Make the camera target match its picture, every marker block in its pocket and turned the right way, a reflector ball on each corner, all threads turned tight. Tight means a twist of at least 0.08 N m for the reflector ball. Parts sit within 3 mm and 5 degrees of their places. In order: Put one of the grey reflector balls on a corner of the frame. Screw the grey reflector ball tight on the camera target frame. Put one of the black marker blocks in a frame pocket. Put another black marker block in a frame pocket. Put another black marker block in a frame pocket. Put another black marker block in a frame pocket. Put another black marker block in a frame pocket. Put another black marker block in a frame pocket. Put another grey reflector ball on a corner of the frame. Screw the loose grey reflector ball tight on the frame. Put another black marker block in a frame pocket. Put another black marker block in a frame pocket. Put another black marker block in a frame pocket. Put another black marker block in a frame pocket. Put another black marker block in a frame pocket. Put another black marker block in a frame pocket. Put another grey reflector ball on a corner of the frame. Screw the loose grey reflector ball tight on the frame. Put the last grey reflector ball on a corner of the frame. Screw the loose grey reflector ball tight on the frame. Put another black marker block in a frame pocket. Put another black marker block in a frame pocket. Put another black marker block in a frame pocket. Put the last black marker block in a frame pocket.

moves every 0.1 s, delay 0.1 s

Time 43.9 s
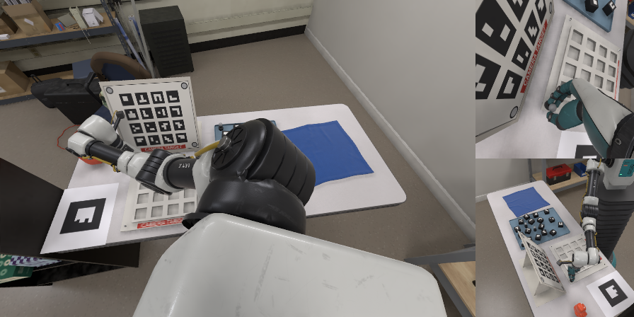C557 R387668354454588508587547485017t515531624i525562626m507563625r490543556l478542551e451604306 E425557

R501498502500455500500i499504500m499504500r500498507l501498506
R501499503500445500500m500500501l500500503
R499499502500442501500l500500503
R498498502500441501500m500499500r500500502l500500502
R497498501500441500500r500500502
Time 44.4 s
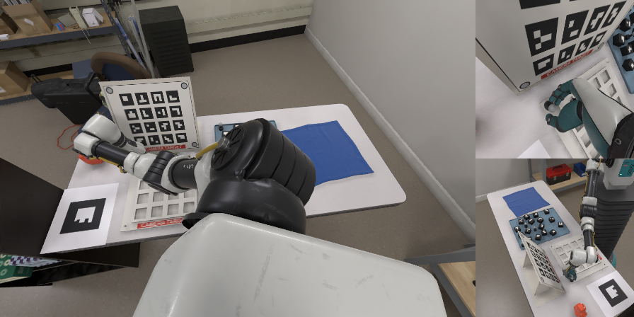C557 R387668354466588467563548561026t515527624i524567625m507567625r490541563l478540557e454607307 E425557

R497498501501441500500r500500502
R497498500501441500500l500500501
R497498500500441500500r500499501
R497498499500441500500
R497498498500441501500
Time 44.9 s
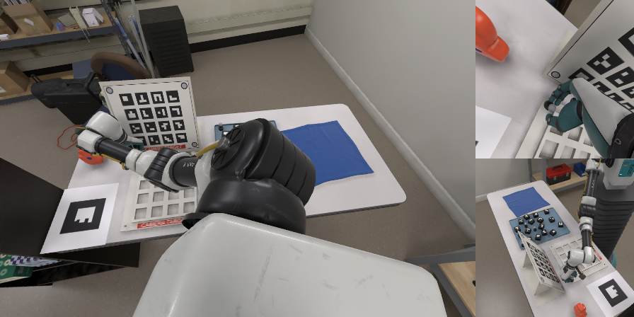C557 R387668354506588453491547588026t515527624i524567625m506567625r490540566l478540559e454606308 E425557

R497498496500440501500l501499501
R497498496500441501500
R498498495500441500500
R498497495500441500500
R499498494500441501500
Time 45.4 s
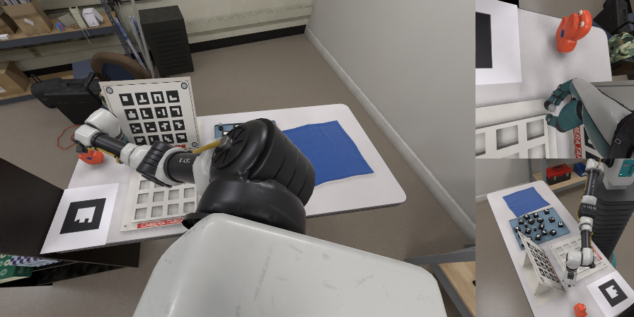C557 R387668354545588484417548529026t515527624i524567625m506567625r490540566l479539560e450601310 E425557

R500498495500441501500
R502498495500441501500
R503497495500441500500
R503498494500441500500
R504498495500441500500
